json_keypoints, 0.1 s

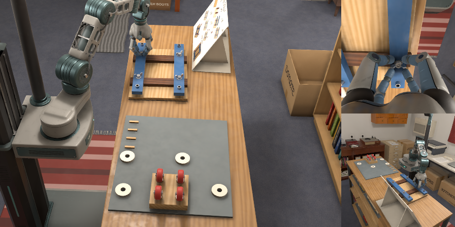R 342 561 72, 0 -1 -100, -73 68 0, 36, tips 0 -26 157, 26 0 158, 0 30 157, -27 0 158. Base. Camera 514 -1280 1308, -1 75 -67, 100 3 2
{"arm": {"points": [341.9, 561.1, 192.4, 362.3, 541.4, 72.5, 321.1, 579.7, 72.4], "thumb": [0.0, -25.7, 157.3], "index": [26.2, 0.0, 157.7], "middle": [0.0, 29.5, 157.1], "ring": [-27.0, 0.0, 157.6]}, "base": [0.0, 0.0, 0.000]}

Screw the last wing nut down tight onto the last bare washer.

{"arm": {"points": [341.7, 561.2, 192.3, 359.1, 544.1, 72.4, 323.9, 577.1, 72.3], "thumb": [0.0, -20.7, 157.3], "index": [21.5, 0.0, 157.7], "middle": [0.0, 25.6, 157.1], "ring": [-22.0, 0.0, 157.6]}}
